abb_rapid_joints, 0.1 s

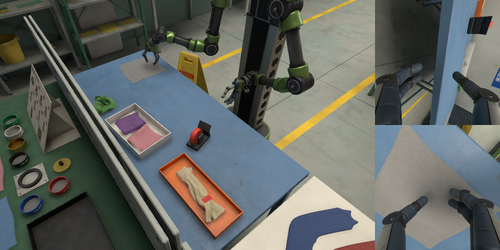R joints 34 1 112 -13 -66 -165, 458 -513 38, 10 -13 -99, -64 75 -16, 40, tips 0 -28 146, 12 31 148, -12 28 147. L joints -94 -39 110 -98 -97 -72, 302 115 6, 87 0 -50, 50 0 87, 59, tips 0 39 145, 12 -38 147, -12 -37 147. Torso joints 578. Base. Camera 1140 888 944, -40 -57 -72, -80 60 -3
T_ROB_R: MoveAbsJ [34.4,1.2,112.3,-12.6,-65.7,-165.0], vmax, fine, tool0;
T_ROB_R: g_MoveTo 40.5;
T_ROB_R: Set_thumb [0.0,-27.8,145.7];
T_ROB_R: Set_index [11.5,31.4,147.6];
T_ROB_R: Set_middle [-11.5,28.1,147.1];
T_ROB_L: MoveAbsJ [-94.0,-38.6,109.6,-98.1,-97.2,-71.9], vmax, fine, tool0;
T_ROB_L: g_MoveTo 59.0;
T_ROB_L: Set_thumb [0.0,38.6,145.5];
T_ROB_L: Set_index [11.5,-37.6,146.6];
T_ROB_L: Set_middle [-11.5,-37.5,146.6];
Set_torso [577.9];
Set_base [0.0,0.0,0.0];

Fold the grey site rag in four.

T_ROB_R: MoveAbsJ [32.3,3.5,110.8,-12.6,-68.7,-164.4], vmax, fine, tool0;
T_ROB_R: g_MoveTo 45.7;
T_ROB_R: Set_thumb [0.0,-32.0,145.7];
T_ROB_R: Set_index [11.5,31.5,146.8];
T_ROB_R: Set_middle [-11.5,31.2,147.1];
T_ROB_L: MoveAbsJ [-94.0,-38.6,109.6,-98.1,-97.2,-71.8], vmax, fine, tool0;
T_ROB_L: g_MoveTo 59.4;
T_ROB_L: Set_thumb [0.0,38.9,145.5];
T_ROB_L: Set_index [11.5,-37.5,146.7];
T_ROB_L: Set_middle [-11.5,-37.4,146.7];
Set_base [0.1,0.0,0.0];
